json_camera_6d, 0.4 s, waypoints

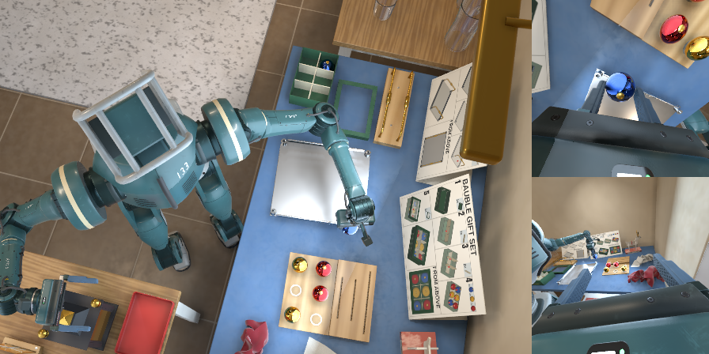R -457 329 1363, 100 7 5, -4 93 -37, 110. L 272 155 1697, 0 33 95, -100 8 -2, 51. Base. Camera 1802, 0 -32 -95
{"right": {"position": [-0.457, 0.329, 1.363], "rotation": [0.068, -0.369, -0.927, -0.044, 0.927, -0.373], "gripper": 0.110}, "left": {"position": [0.272, 0.155, 1.697], "rotation": [0.080, 0.942, -0.326, -0.997, 0.077, -0.023], "gripper": 0.051}, "base": [0.000, 0.000, 0.000]}

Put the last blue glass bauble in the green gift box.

{"right": {"position": [-0.457, 0.329, 1.364], "rotation": [0.068, -0.369, -0.927, -0.045, 0.927, -0.373], "gripper": 0.110}, "left": {"position": [0.278, 0.046, 1.735], "rotation": [0.501, 0.818, -0.283, -0.865, 0.478, -0.152], "gripper": 0.048}, "base": [0.000, 0.000, 0.000]}
